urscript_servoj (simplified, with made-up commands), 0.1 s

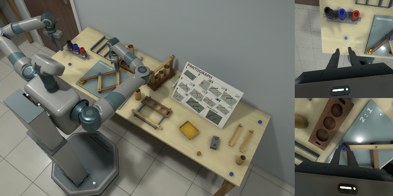R joints 84 5 -88 84 -96 91 -44, 596 85 65, 0 0 -100, -84 -54 0, 23. L joints 104 86 -88 128 101 -102 -118, 394 465 203, 0 0 -100, 32 -95 0, 36. Torso joints 633. Base. Camera -244 -871 1534, 44 34 -83, 62 -78 0
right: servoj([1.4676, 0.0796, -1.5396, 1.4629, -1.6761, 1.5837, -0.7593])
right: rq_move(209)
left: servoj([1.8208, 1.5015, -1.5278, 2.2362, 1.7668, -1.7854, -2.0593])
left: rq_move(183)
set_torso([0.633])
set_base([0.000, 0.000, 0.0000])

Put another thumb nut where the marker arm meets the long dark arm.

right: servoj([1.4472, 0.0845, -1.5157, 1.4703, -1.6989, 1.5945, -0.0618])
right: rq_move(231)
left: servoj([1.8209, 1.5011, -1.5278, 2.2353, 1.7670, -1.7855, -2.0598])
